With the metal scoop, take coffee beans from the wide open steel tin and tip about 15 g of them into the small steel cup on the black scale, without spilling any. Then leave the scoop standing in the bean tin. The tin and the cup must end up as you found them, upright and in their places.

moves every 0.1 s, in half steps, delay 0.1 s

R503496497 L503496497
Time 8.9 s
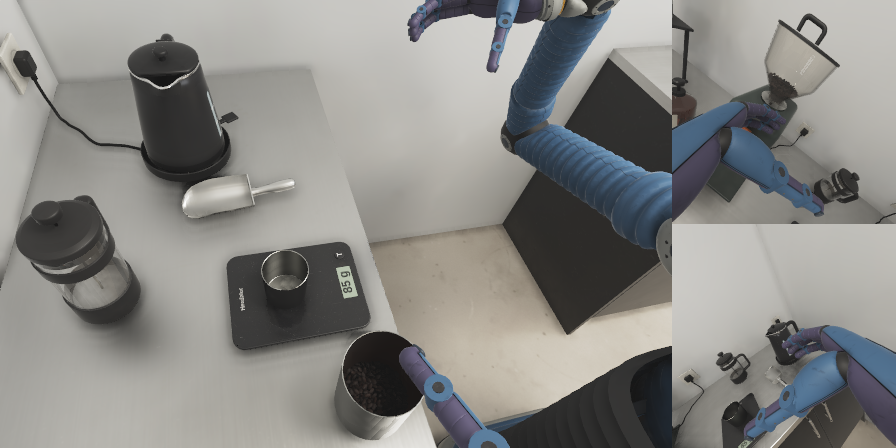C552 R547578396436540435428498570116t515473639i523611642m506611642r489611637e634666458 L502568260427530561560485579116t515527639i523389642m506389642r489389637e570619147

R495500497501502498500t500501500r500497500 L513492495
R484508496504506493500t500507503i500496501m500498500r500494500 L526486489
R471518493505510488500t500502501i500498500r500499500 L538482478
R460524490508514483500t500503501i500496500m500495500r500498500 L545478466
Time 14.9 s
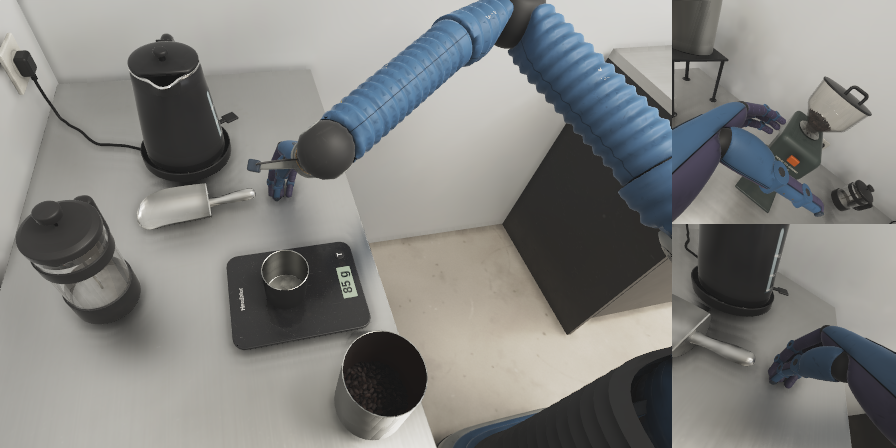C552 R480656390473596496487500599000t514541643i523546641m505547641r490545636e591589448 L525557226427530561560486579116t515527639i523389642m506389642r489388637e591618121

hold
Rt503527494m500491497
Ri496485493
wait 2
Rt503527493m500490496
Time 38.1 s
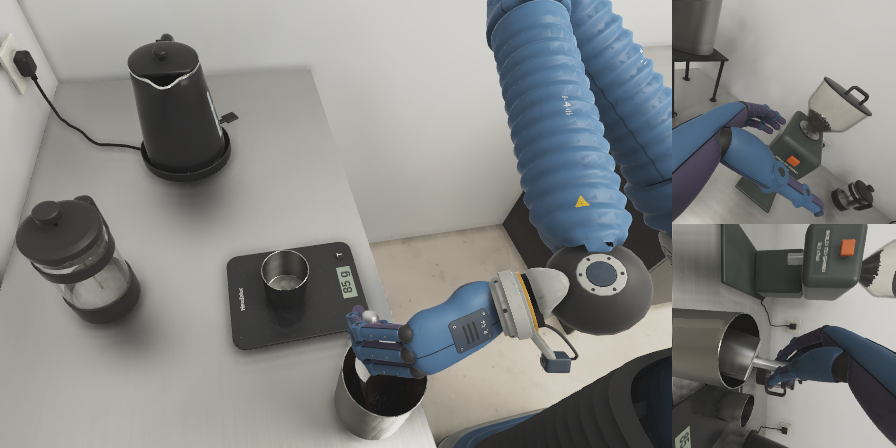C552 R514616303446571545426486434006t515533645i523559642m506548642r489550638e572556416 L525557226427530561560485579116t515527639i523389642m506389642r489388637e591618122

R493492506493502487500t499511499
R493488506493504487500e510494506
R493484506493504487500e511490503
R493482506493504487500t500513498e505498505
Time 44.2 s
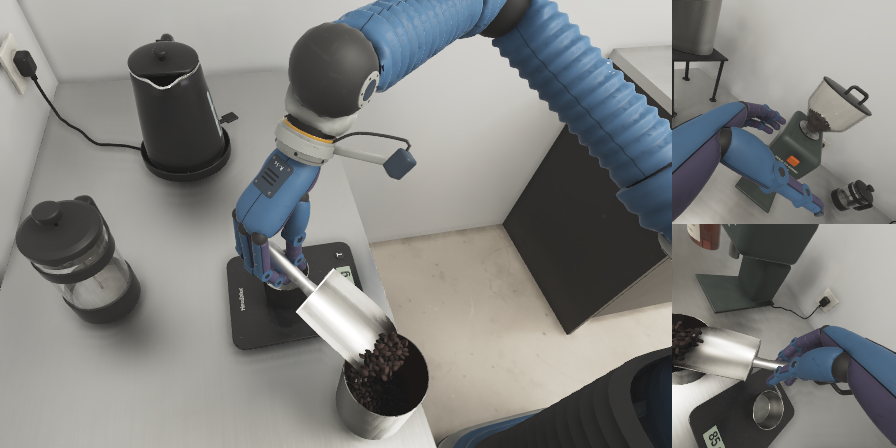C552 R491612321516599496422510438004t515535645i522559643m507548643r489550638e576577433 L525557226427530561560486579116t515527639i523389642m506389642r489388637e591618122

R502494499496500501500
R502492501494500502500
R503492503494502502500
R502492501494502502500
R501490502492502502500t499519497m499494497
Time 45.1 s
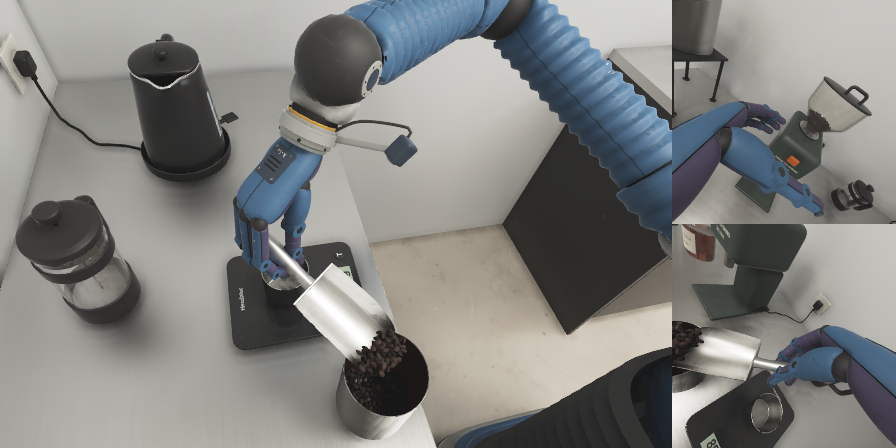C552 R491610322513599488421503439003t515535645i522559643m506548642r489550638e579579437 L525557226427530561560486579116t515527639i523389642m506389642r489388637e591618122

R492490539496514501500
R488492557498516501500
R485494568500518500500e520522522
R482494575500520500500e520524522
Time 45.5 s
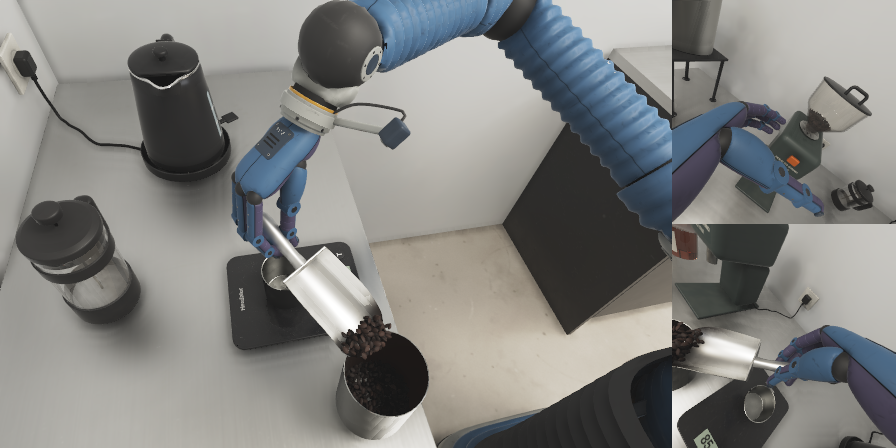C552 R488609330510598485415501447003t515535645i522559643m506548642r489550638e584581441 L525557226427530561560486579116t515527639i523389642m506389642r489388637e591618122

R480496575500522500500e522520521
R481494577500522500500e524516521
R483498577501522502500e522520519
R483502577502522501500e519522518
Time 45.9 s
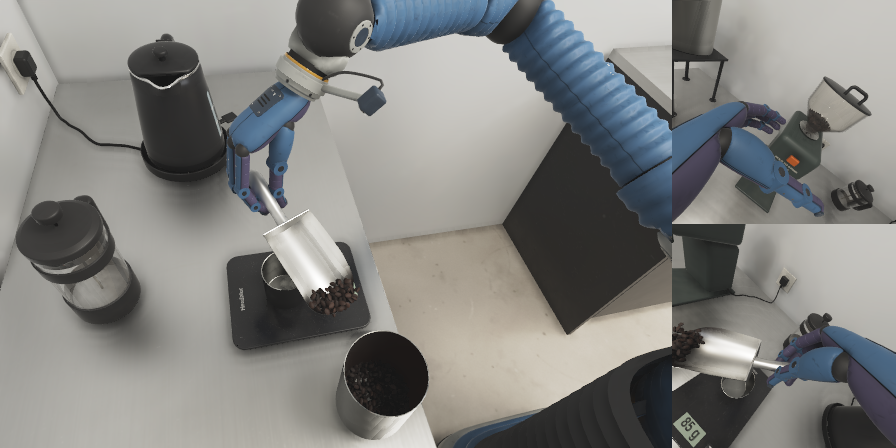C552 R483609349507598483407501463003t515535645i522559643m506548642r489550638e591588447 L525557226427530561560486579116t515527639i523389642m506389642r489388637e591619122

R482506575502522499500
R483514571500520500500
R486522566500520500500
R489530554500516500500
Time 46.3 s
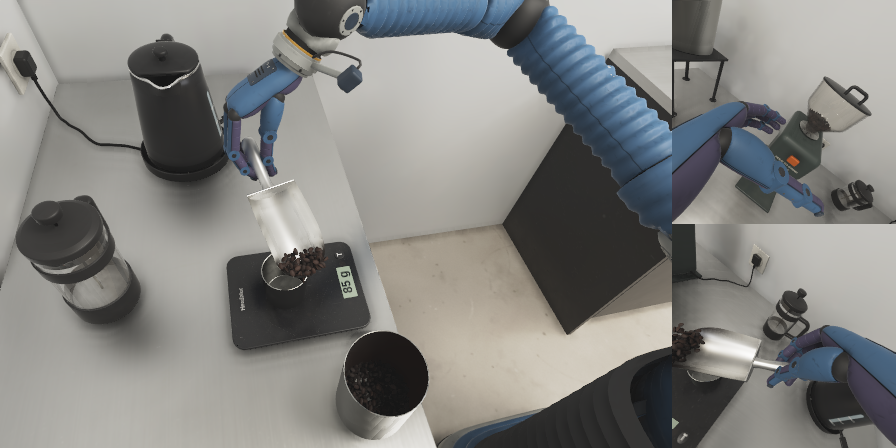C552 R479612366505598482402501478003t515535645i522559643m506548642r489550638e596592451 L525557226427530561560486579116t515527639i523389642m506389642r489388637e591619121

R493534543500514500500
R495532530500510500500
R498524517500506500500t501519497i499481492m500496498r501497499
R500510508
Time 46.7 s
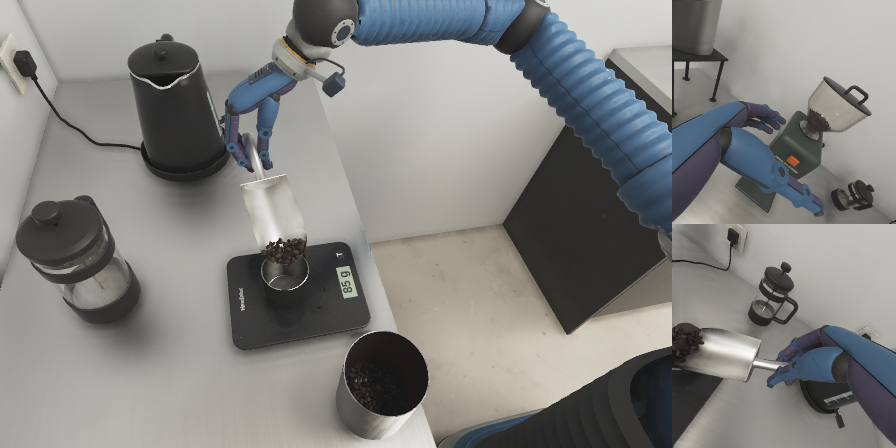C552 R477620374503598482401501487003t515535645i522559643m506548642r489550638e599596454 L525557226427530561560486579116t515527639i523389642m506389642r489388637e591619121

R502500501
R504496499501500502500
hold
R503494497500500500500
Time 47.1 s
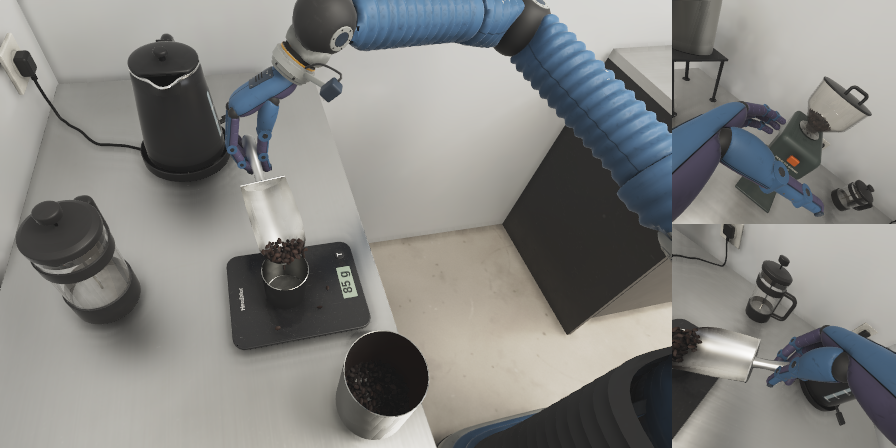C552 R476622375502598482401500488003t515536645i524559643m506548642r490550638e599597454 L525557226427530561560486579116t515527639i523389642m506389642r489388637e591619121

hold
hold
hold
hold
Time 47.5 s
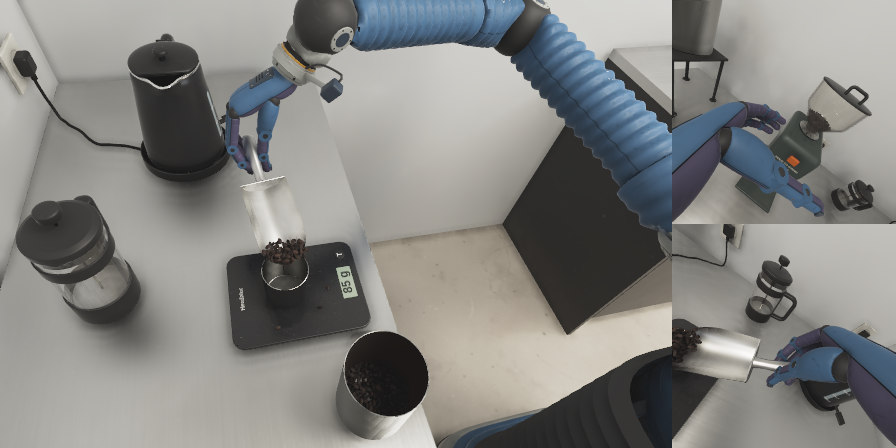C552 R476622375503598482401501488003t515536645i524559643m506548642r490550638e599596454 L525557226427530561560486579116t515527639i523389642m506389642r489388637e591619121

hold
hold
hold
hold
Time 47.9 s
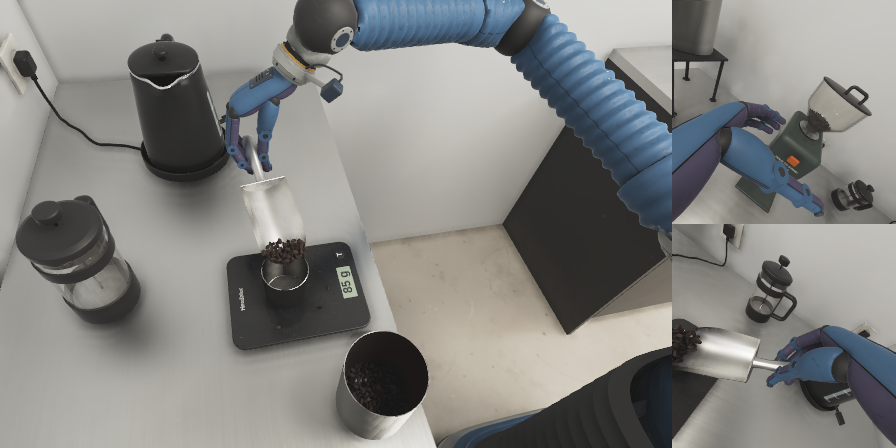C552 R476621375503598482401501488003t515536645i524559643m506548642r490550638e599596454 L525557226427530561560486579116t515527639i523389642m506389642r489388637e591619121

hold
E512498
E538494
E571489
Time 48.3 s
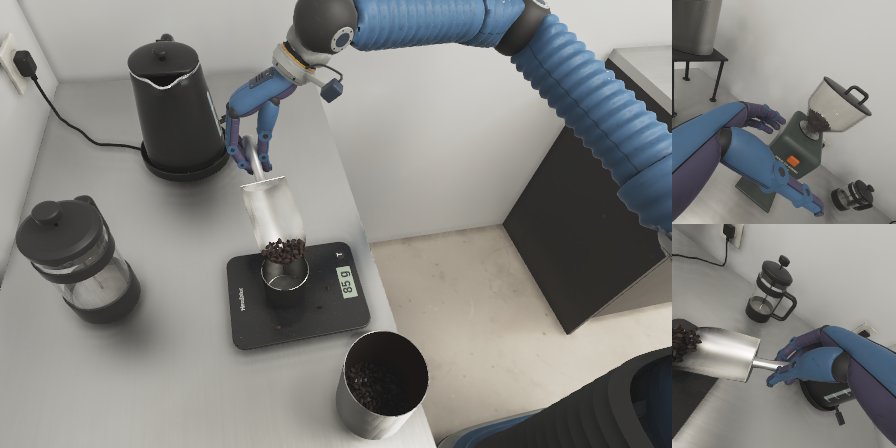C552 R476621375503598482401501488003t515536645i524559643m506548642r490550638e599596454 L525557226427530561560486579116t515527639i523389642m506389642r489388637e591619121

E601485
E618482
E618482
E601485
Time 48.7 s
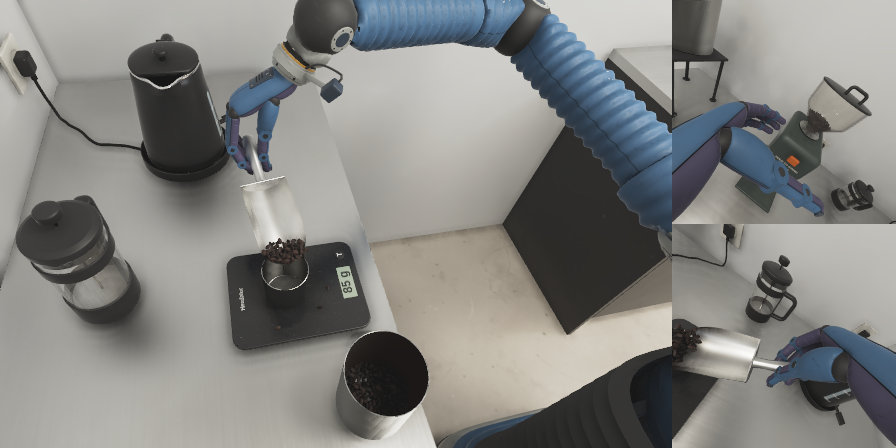C552 R476622375503598482401501488003t515536645i524559643m506548642r490550638e599596454 L525557226427530561560486579116t515527639i523389642m506389642r489388637e591619121

E569490
hold
hold
hold
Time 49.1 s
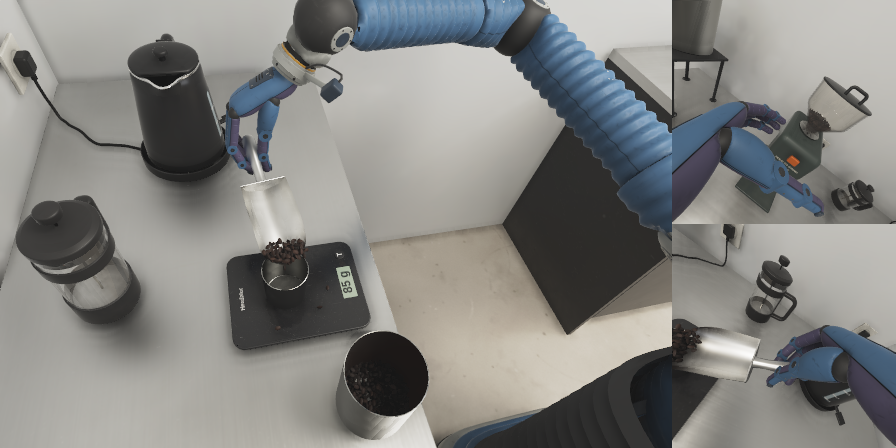C552 R476621375503598482401501488003t515536645i524559643m506548642r490550638e599596454 L525557226427530561560486579116t515527639i523389642m506389642r489388637e591619121

hold
Rt501519497m500497499r500496499
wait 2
R502492497503500502500
R505488491509500505500
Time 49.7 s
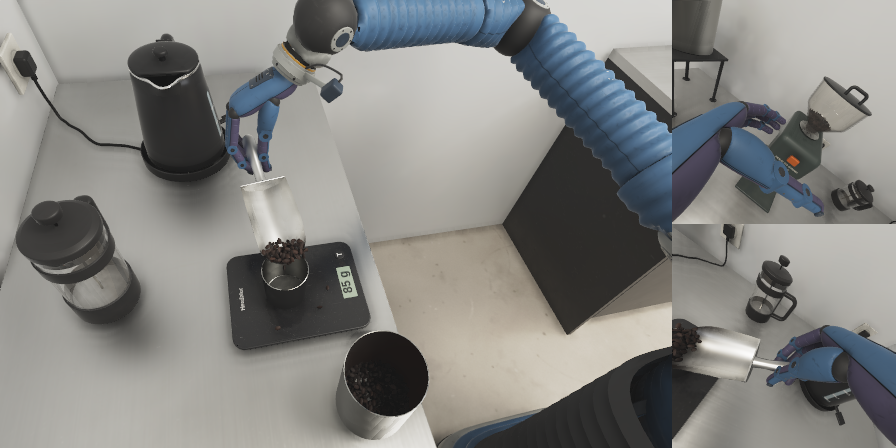C552 R476621375503598483401500488002t516536646i524559643m506548643r490551639e599596454 L525557226427530561560486579116t515527639i523389642m506389642r489388637e591619121

R506484485514500508500
R505480482518500508500
R506476481521500512500e484486488
R509474480522500514500
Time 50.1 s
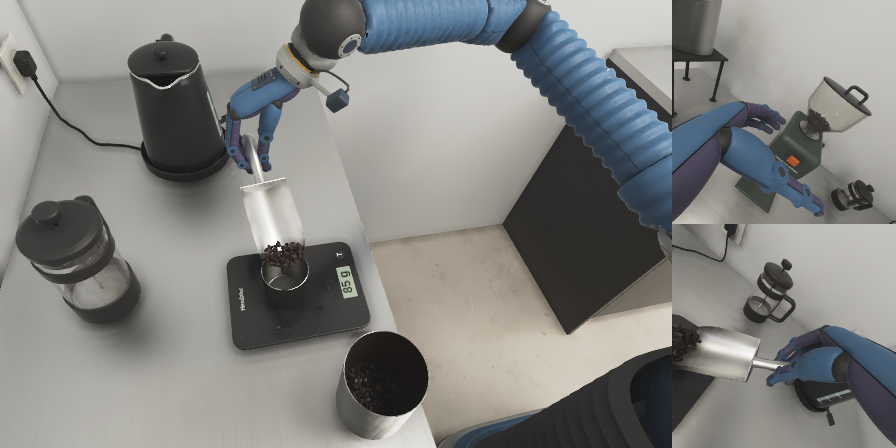C552 R477619373497600494401496488002t516537646i524559643m506548643r490551639e597593452 L525557226427530561560486579116t515527639i523389642m506389642r489388637e591619121

R509472480521500516500
R511468481520498518500
R512468482517496519500
R512468482517496519500
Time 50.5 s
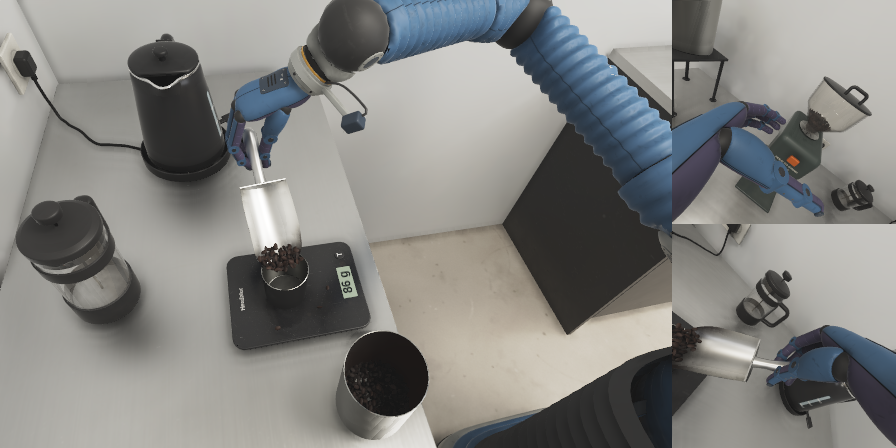C552 R477614370485598510402486485002t516537646i524559643m506548643r490551639e597590452 L525557226427530561560486579116t515527639i523389642m506389642r489388637e591619121

R512468482516494520500
R512472482513494521500
R513474485511494522500
R514474487511494522500
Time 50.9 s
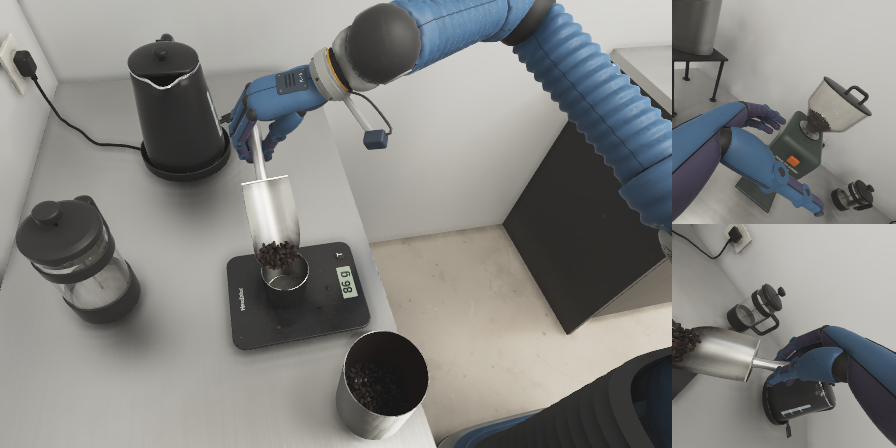C552 R478608367471594519405475480002t516536646i524559643m506548643r490551639e598590452 L525557226427530561560486579116t515527639i523389642m506389642r489388637e591619121

R516478488510492524500
R516480488507492524500
R515484490505492524500
R514486492505490524500
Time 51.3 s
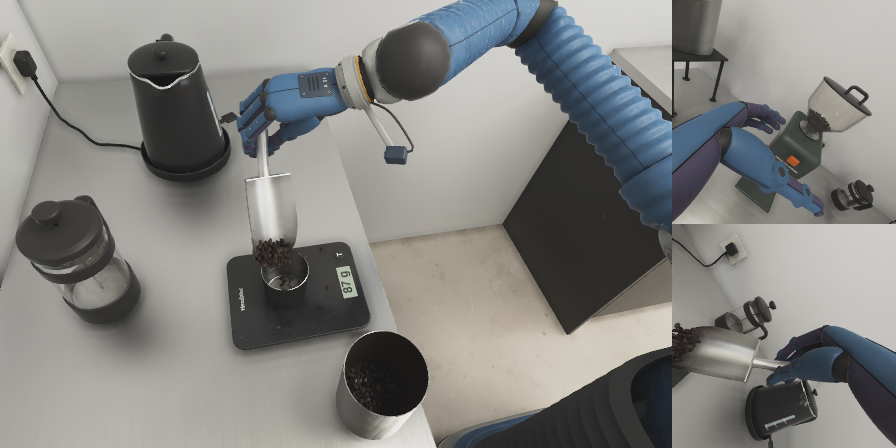C552 R480604365454586524412461473002t516536646i524559643m506548643r490551639e601592454 L525557226427530561560486579116t515527639i523389642m506389642r489388637e591619122

R516490493505490524500
R517490494503490523500
R515492494501492519500
R511492497501494514500
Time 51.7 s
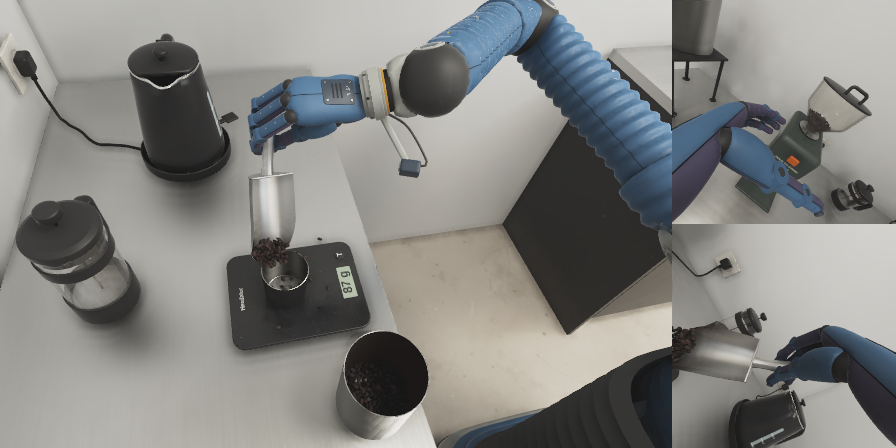C552 R482602364439575523422448465002t516536646i524559643m506548643r490551639e605598457 L525557226427530561560486579116t515527639i523389642m506389642r489388637e591619122

R506494497501496510500
hold
hold
hold
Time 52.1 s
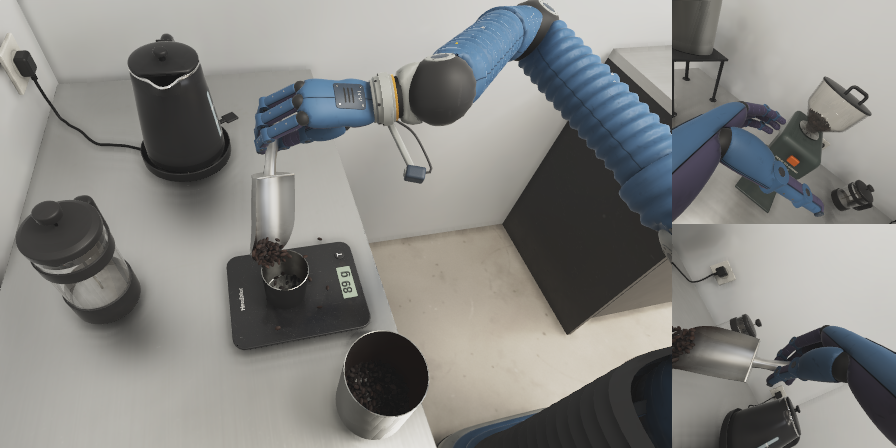C552 R483601363432570522428442462002t516536646i524559643m506548643r490551639e607601458 L525557226427530561560486579116t515527639i523389642m506389642r489388637e591619121

Rt502519496r500495498
hold
R502494501
hold
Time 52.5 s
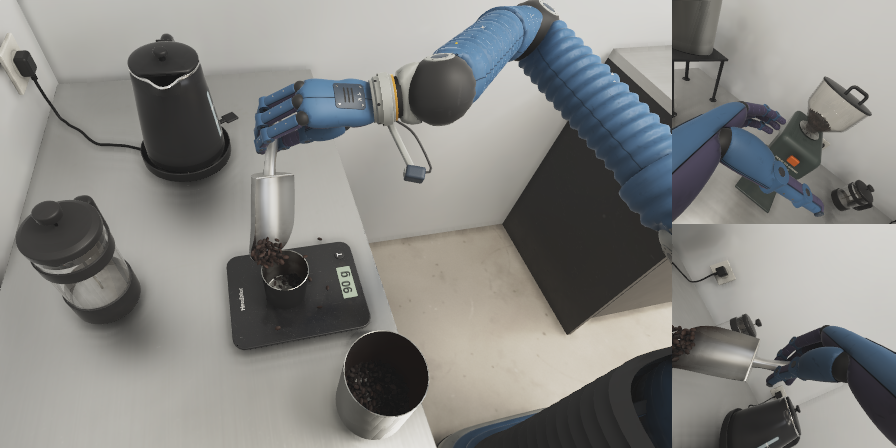C552 R483601363432571522428442462003t516536645i524559643m506548643r490550639e607601458 L525557226427530561560486579116t515527639i523389642m506389642r489388637e591619122

hold
hold
hold
hold
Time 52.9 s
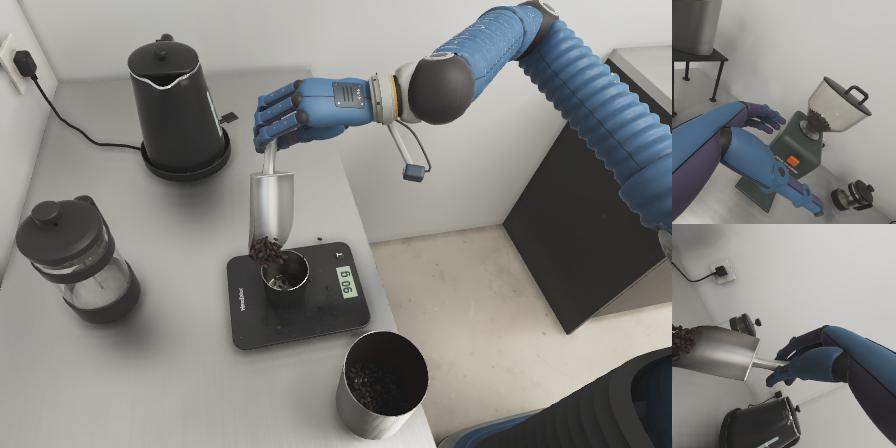C552 R482601364432571522428442462004t516535645i524559643m506548643r489550639e608601459 L525557226427530561560486579116t515527639i523389642m506389642r489388637e591619121

hold
Rt500519497
R509496496500498504500
R514496496500496509500
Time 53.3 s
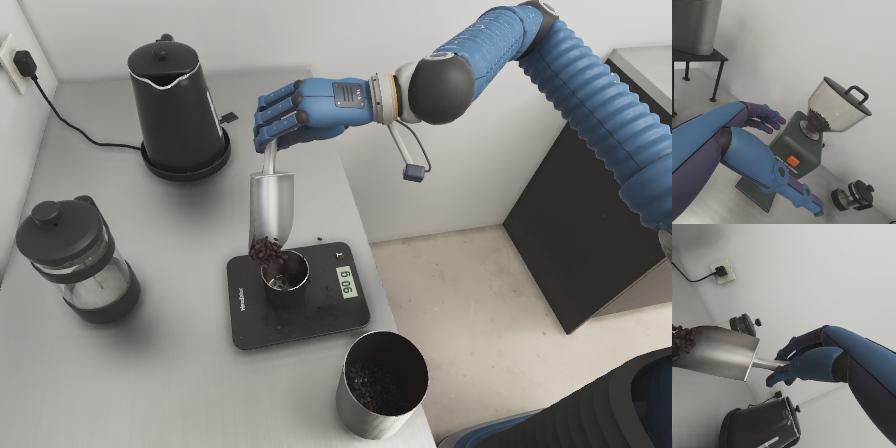C552 R483601364432570521428442462003t516535645i524559643m506548643r489550639e608602459 L525557226427530561560486579116t515527639i523389642m506389642r489388637e591619121

R518496496500494509500
R519496495500494509500
R516496495501494510500
R514496496500494509500
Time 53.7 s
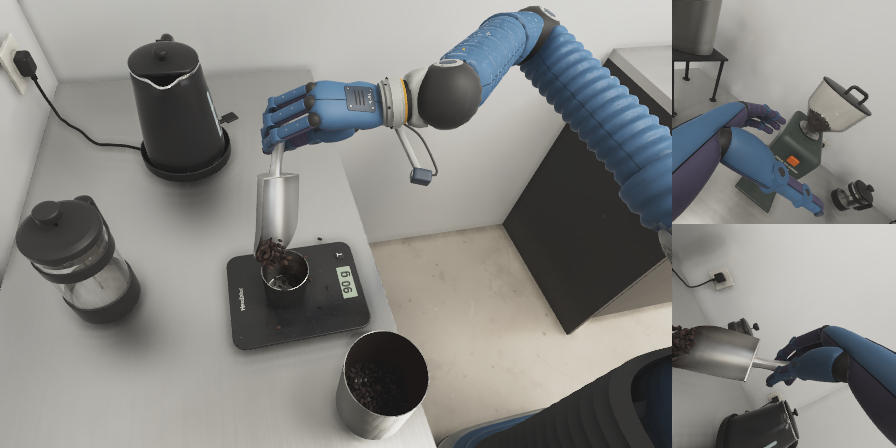C552 R485601363427566519433438460003t516536645i524559643m506548643r489550639e611605460 L525557226427530561560486579116t515527639i523389642m506389642r489388637e591619121

hold
hold
hold
R505498498502498505500
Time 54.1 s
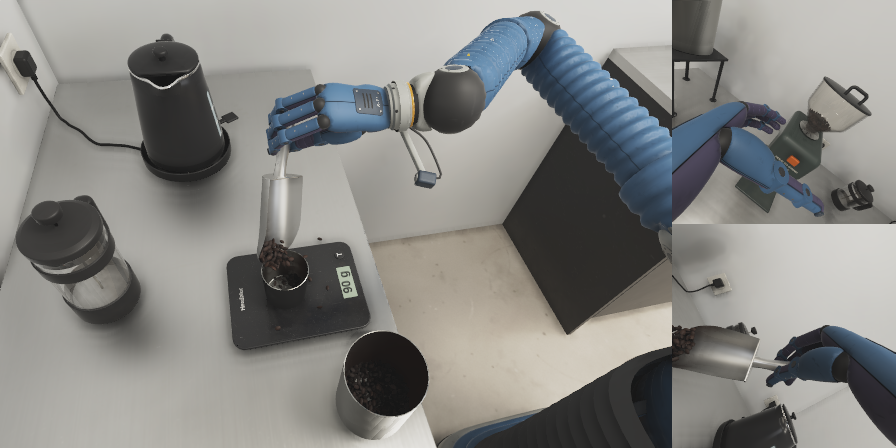C552 R486601362425563517436435458003t516536645i524559643m506548643r489550639e612608461 L525557226427530561560486579116t515527639i523389642m506389642r489388637e591619121

R509500500501496510500
R512502500500496512500
R513500498501494514500
R512500495501494514500
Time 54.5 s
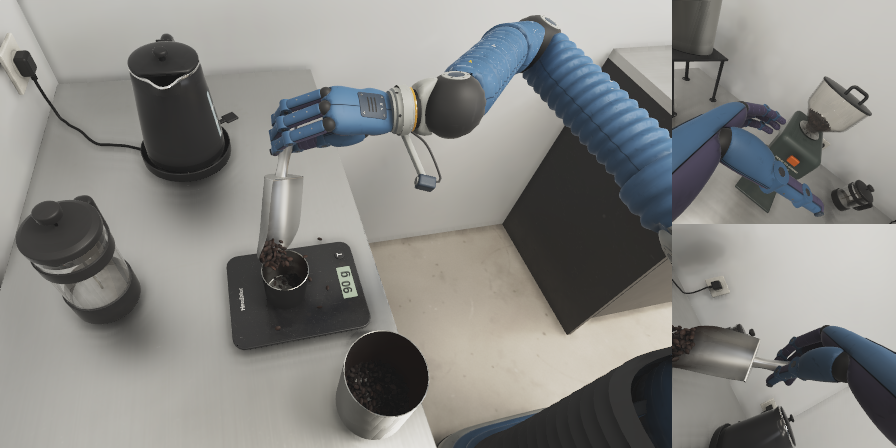C552 R487601362420558516442432456003t516536645i524559643m506548643r489550639e616612463 L525557226427530561560486579116t515527639i523389642m506389642r489388637e591619122

R512498495502494513500
R512496495503494511500
R511496497501494510500
R508496498
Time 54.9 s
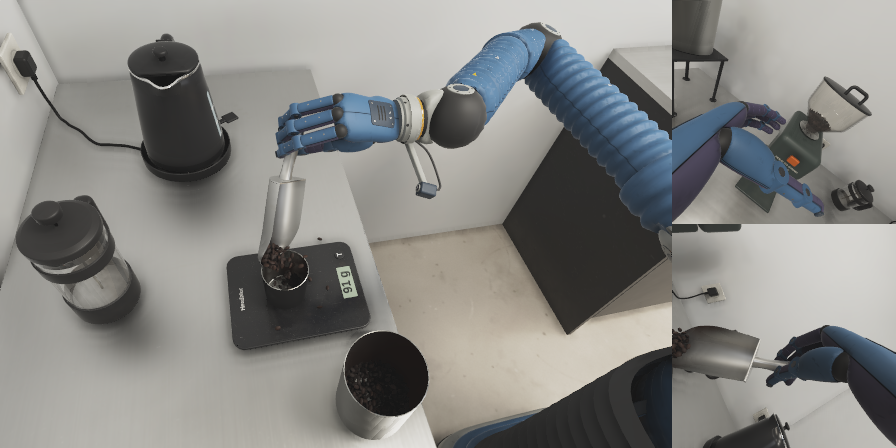C552 R489602362415551513450428452003t516536645i524559643m506548643r489550639e618615463 L525557226427530561560486579116t515527639i523389642m506389642r489388637e591619121

hold
R504496497502500501500
hold
R504496497500500500500
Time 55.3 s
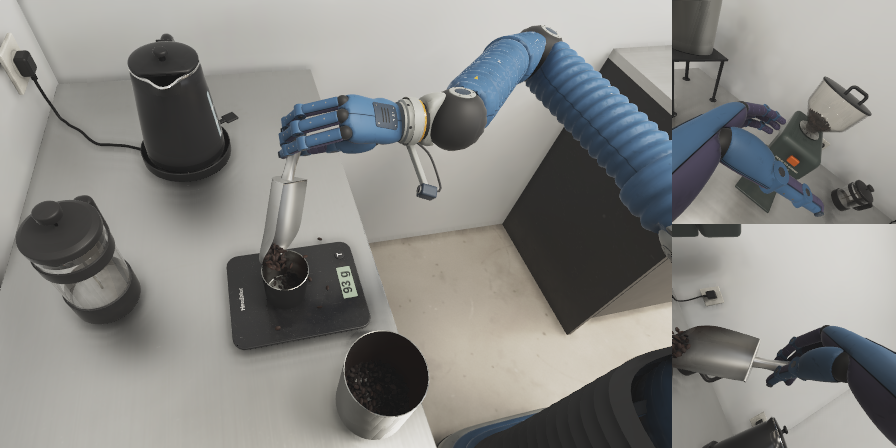C552 R489602362413548512452427451003t516536645i524559643m506548643r489550639e619616464 L525557226427530561560486579116t515527639i523389642m506389642r489388637e591619121

hold
hold
hold
R505496498500498504500
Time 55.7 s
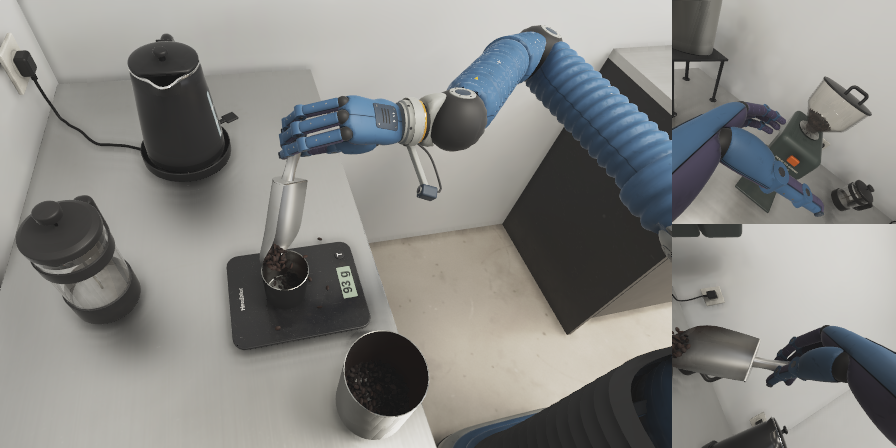C552 R490602362413549512452427451003t516536645i524559643m506548643r489550639e619616464 L525557226427530561560486579116t515527639i523389642m506389642r489388637e591619121

R508496498502496508500
R508496498503496511500
R508498498503496511500
R511498497503494511500
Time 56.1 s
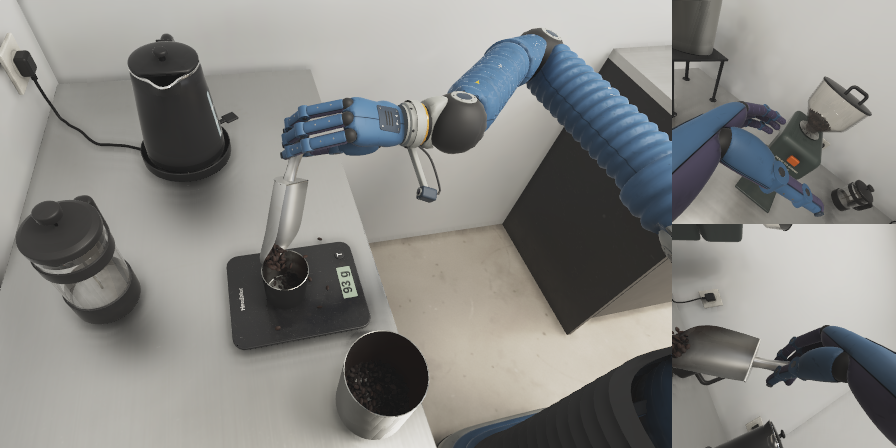C552 R490601361410543511458425449003t516536645i524559643m506548643r489550639e621619464 L525557226427530561560486579116t515527639i523389642m506389642r489388637e591619121

R512498495503494511500
R510496494502496508500
R509496496502496508500t500519496r501494497
R506496497
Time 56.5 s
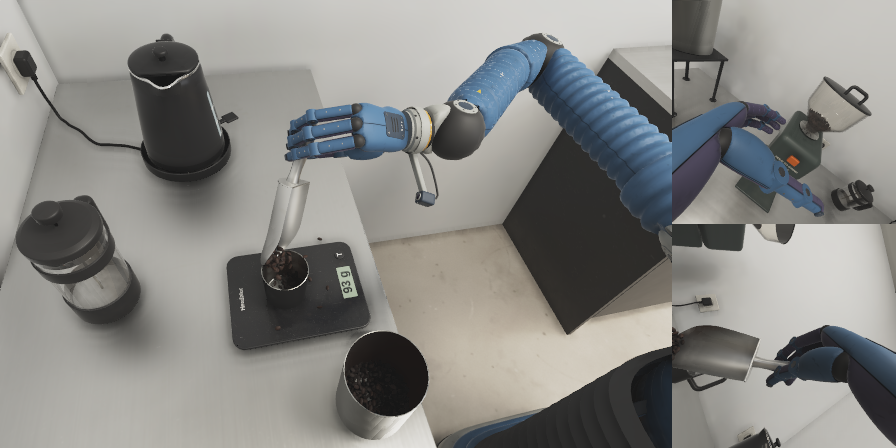C552 R492602361408537509464424446003t516536645i524559643m506548643r489550639e623621465 L525557226427530561560486579116t515527639i523389642m506389642r489388637e591619121

hold
hold
hold
hold
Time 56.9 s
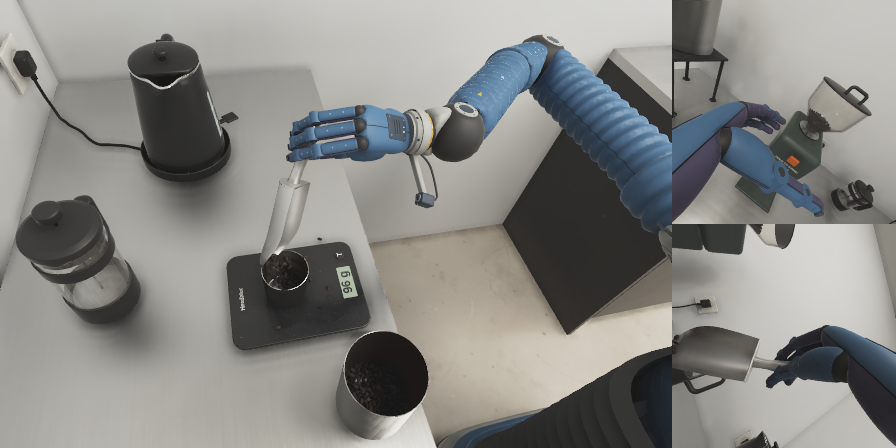C552 R492602360407535508466424445005t516534645i524559643m506548643r490550638e624622465 L525557226427530561560486579116t515527639i523389642m506389642r489388637e591619121

hold
hold
hold
hold
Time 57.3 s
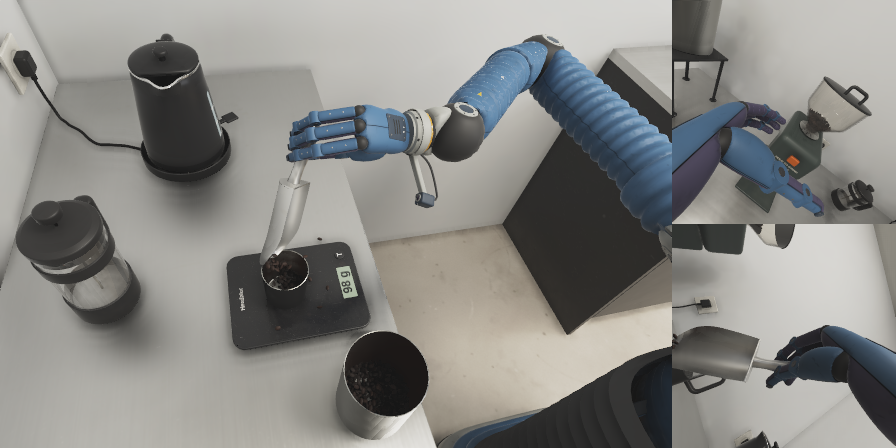C552 R492602360407535508466424445005t516534645i524559643m506548643r490550638e624622465 L525557226427530561560486579116t515527639i523389642m506389642r489388637e591619121

hold
hold
hold
R506496497503498504500
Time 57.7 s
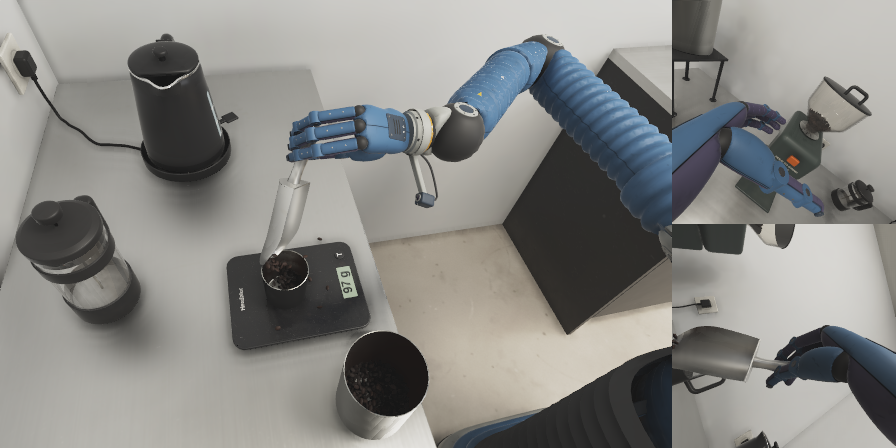C552 R492602360407535508466424445005t516534645i524559643m506548643r490550638e624622465 L525557226427530561560486579116t515527639i523389642m506389642r489388637e591619121

R509496496504496509500
R512496495505494512500
R512496495505494512500
R512498495505494512500
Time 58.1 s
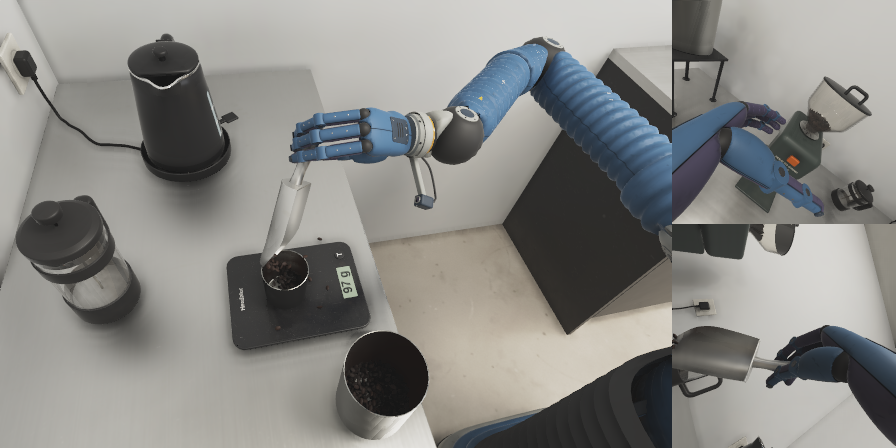C552 R493602360405530507472424442005t516534645i524559643m506548643r490550638e625623465 L525557226427530561560486579116t515527639i523389642m506389642r489388637e591619121

R513498493505492512500
R515500494505492512500
R515500494505494512500
R513500493503496511500e506504501
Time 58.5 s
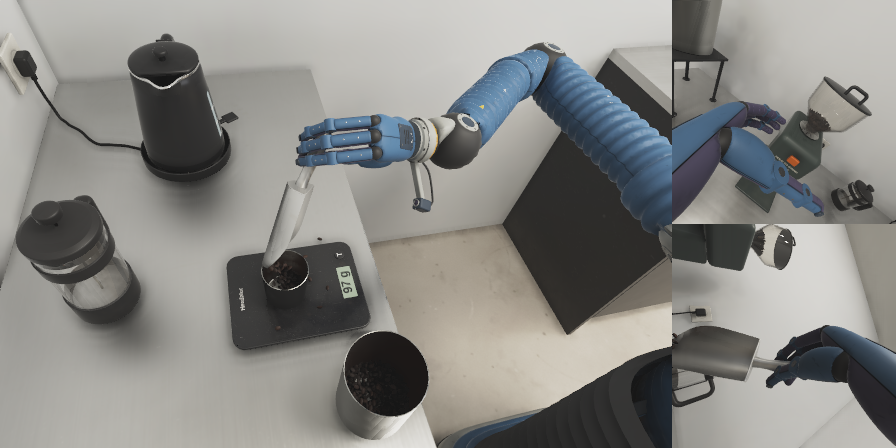C552 R495602358402521502483424437005t516534645i524559643m506548643r490550638e629628466 L525557226427530561560486579116t515527639i523389642m506389642r489388637e591619121

R512498495502496508500e506500501
R507498495502496505500
hold
R504494497
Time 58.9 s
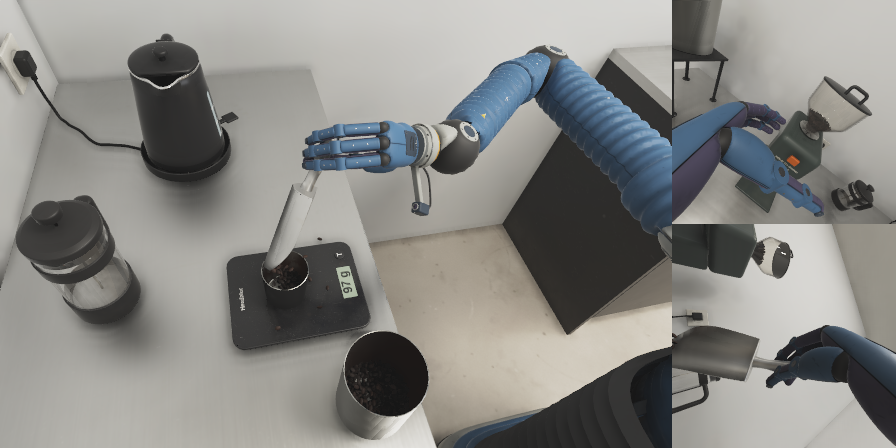C552 R497602357401515500488424436005t516534645i524559643m506548643r490550638e630628466 L525557226427530561560486579116t515527639i523389642m506389642r489388637e591619122

hold
hold
hold
hold
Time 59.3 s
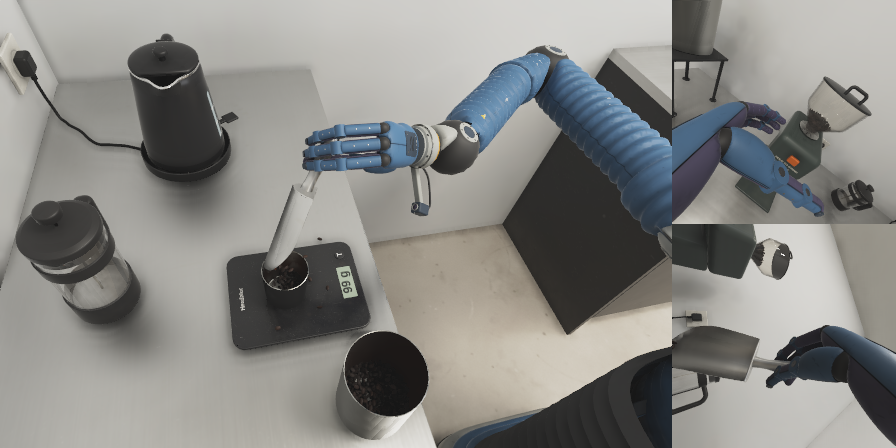C552 R497602357401515500488424436005t516534645i524559643m506548643r490550638e630628466 L525557226427530561560486579116t515527639i523389642m506389642r489388637e591619122

hold
hold
hold
hold
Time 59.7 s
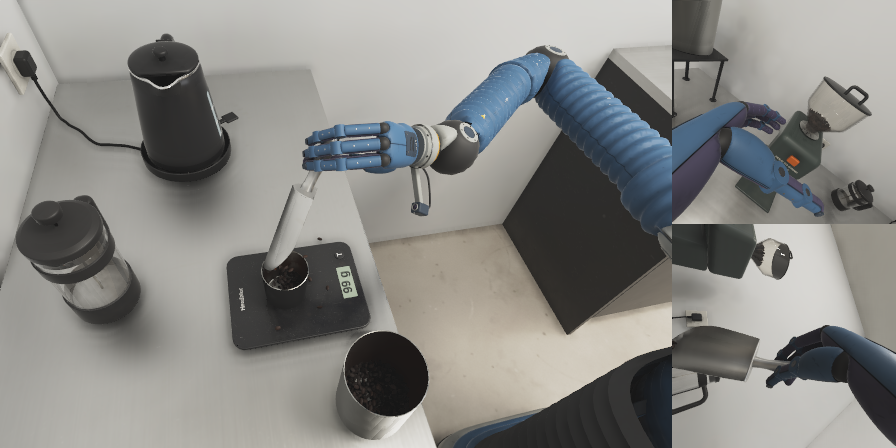C552 R497602358401515500488424436005t516534645i524559643m506548643r490550638e630628466 L525557226427530561560486579116t515527639i523389642m506389642r489388637e591619122

R507498499502498505500
R513500498503496511500
R515504497504494514500
R518504496506494515500
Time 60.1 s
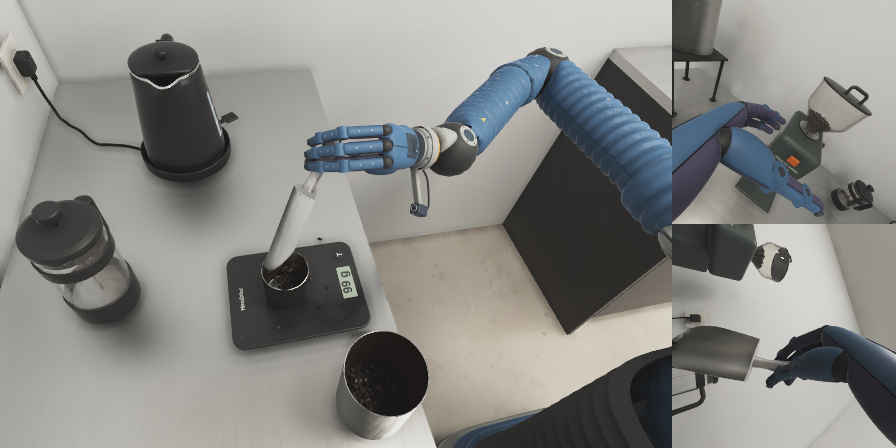C552 R498603357401512499492425435005t516534645i524559643m506548643r490550638e632630466 L525557226427530561560486579116t515527639i523389642m506389642r489388637e591619122

R520506497505494516500i496481491
R522508494505494516500
R523508492506496517500
R524506490506498517500
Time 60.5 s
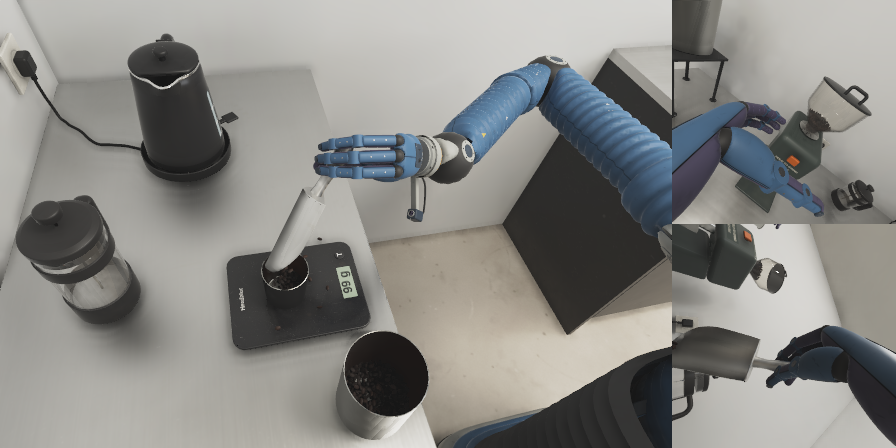C552 R501604357400500495503427432005t516534645i522559642m506548643r490550638e635635466 L525557226427530561560486579116t515527639i523389642m506389642r489388637e591619122

R523502492503500515500
R519502495503500511500t501520497i498481492m499496498r500495498
hold
R504496497501500503500
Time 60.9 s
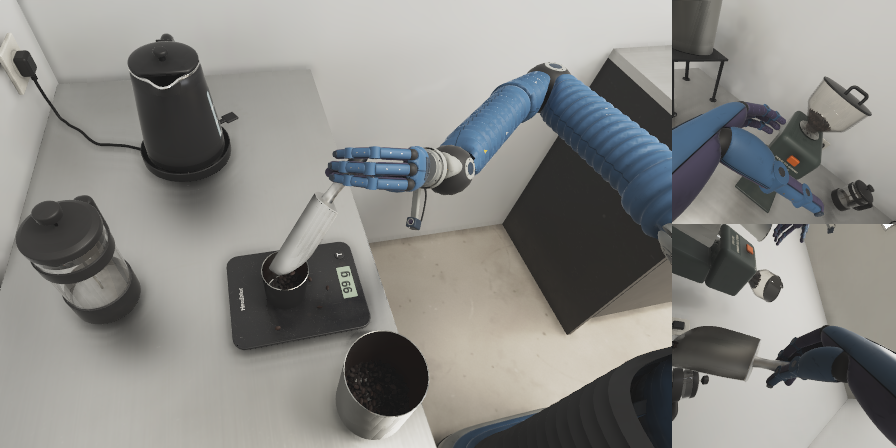C552 R506606355401490494511431429004t515534645i522559642m506548643r490550638e638639466 L525557226427530561560486579116t515527639i523389642m506389642r489388637e591619122

hold
hold
R503498506495498502500
R504502514488494500500
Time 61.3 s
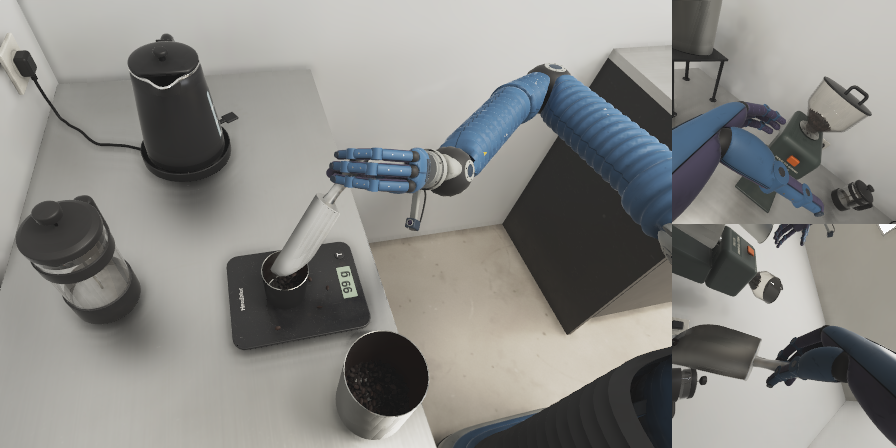C552 R506606355401489494512431429004t516535645i522559642m505548643r490549638e637639466 L525557226427530561560486579116t515527639i523389642m506389642r489388637e591619122

R504506518486492501500
R502508522486492501500
R500508521484492500500
R500508521481494501500e510516499
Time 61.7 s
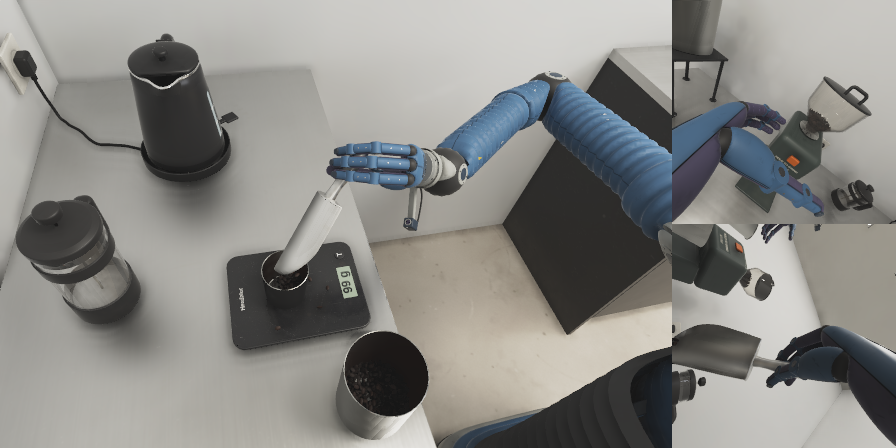C552 R506608359401488490516425436004t516535645i522559642m505548643r490549638e641645466 L525557226427530561560486579116t515527639i523389642m506389642r489388637e591619122

R500508521482494499500e508510498
R498506520483494497500e507508499
R497506517482496495500e503506499
R496504516482498495500
